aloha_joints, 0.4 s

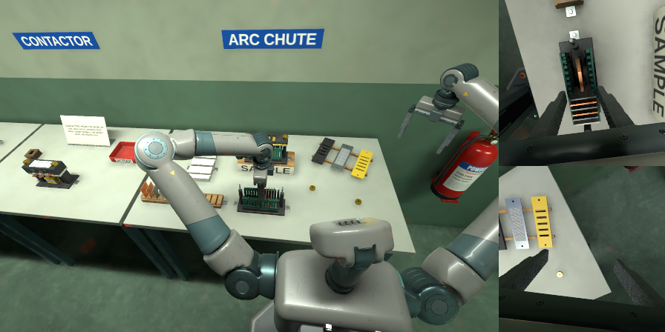R joints 135 43 -112 79 -61 106 -111, 602 -360 277, 0 0 -100, -58 -81 0, 128. L joints -34 138 49 128 123 -70 -25, 439 228 111, 0 0 -100, 100 -1 0, 60. Torso joints 567. Base. Camera -168 156 923, 67 13 -73, 13 -99 -6
[-0.588, 2.408, 0.851, 2.235, 2.149, -1.226, -0.443, 0.47, 2.351, 0.756, -1.948, 1.371, -1.067, 1.855, -1.940, 1.00, 0.567, 0.000, 0.000, 0.000]

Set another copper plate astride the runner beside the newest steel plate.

[-0.509, 2.269, 0.804, 2.192, 2.150, -1.360, -0.580, 0.52, 2.352, 0.755, -1.948, 1.371, -1.067, 1.855, -1.939, 1.00, 0.567, 0.000, 0.000, 0.000]
